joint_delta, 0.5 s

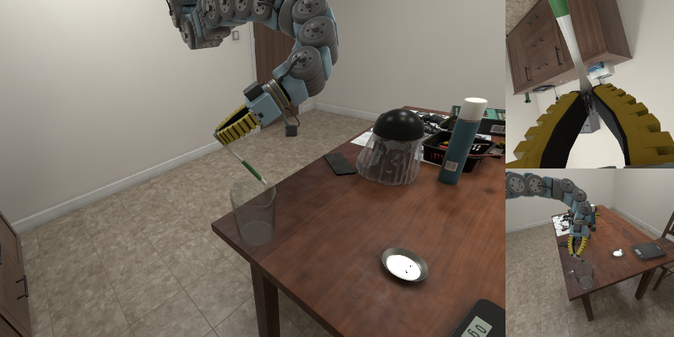R joints 17 36 -8 -10 -46 -34 -58, 674 -315 306, -46 -74 -50, 85 -53 -1, 8. Torso joints 245. Camera 1120 -602 522, -67 55 -50, 67 74 -8

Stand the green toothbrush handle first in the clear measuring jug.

R486448495517372505539499 T490
